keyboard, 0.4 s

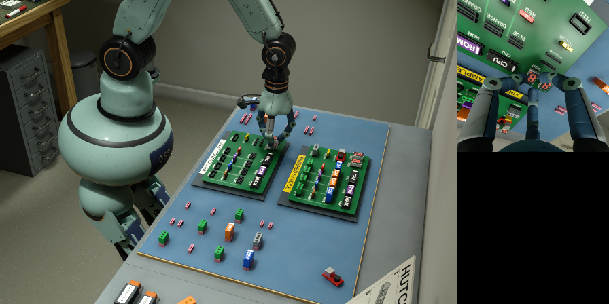R 124 759 1182, -1 100 0, 30 0 95, 23, tips 0 -19 146, 17 10 146, -17 10 146. Base. Camera 1684, 0 56 83, 100 -1 0

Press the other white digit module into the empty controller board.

> r1 s2 x13 thumb 0 5 0 index -5 -2 0 middle 3 -2 0
